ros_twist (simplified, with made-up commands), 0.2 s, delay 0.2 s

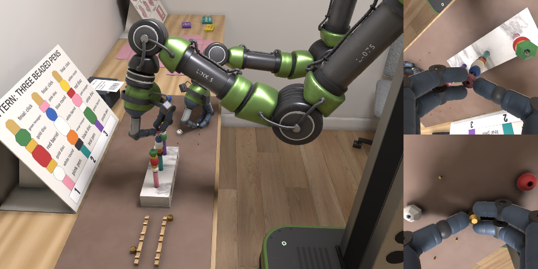R 498 -124 12, 2 2 -100, -68 -73 -3, 3, tips 0 -10 129, 12 11 130, -12 9 131. L 574 133 168, -19 -24 -95, 62 73 -31, 5, tips 0 11 129, 12 -12 130, -12 -11 130. Base. Camera 423 858 666, 5 -82 -57, -100 -6 0

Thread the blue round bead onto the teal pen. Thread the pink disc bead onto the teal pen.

right_twist: {linear: {x: 0.000, y: 0.000, z: 0.000}, angular: {x: 0.00, y: 0.00, z: 0.00}}
right_gripper: {position: 0.000}
right_thumb: {thumb_x: 0.000, thumb_y: 0.000, thumb_z: 0.000}
right_index: {index_x: 0.000, index_y: 0.000, index_z: 0.000}
right_middle: {middle_x: 0.000, middle_y: 0.000, middle_z: 0.000}
left_twist: {linear: {x: 0.000, y: 0.000, z: -0.014}, angular: {x: 0.00, y: 0.00, z: 0.00}}
left_gripper: {position: 0.003}
left_thumb: {thumb_x: 0.000, thumb_y: 0.000, thumb_z: 0.000}
left_index: {index_x: 0.000, index_y: 0.000, index_z: 0.000}
left_middle: {middle_x: 0.000, middle_y: 0.000, middle_z: 0.000}
cmd_vel: {linear: {x: 0.000, y: 0.000}, angular: {z: 0.00}}
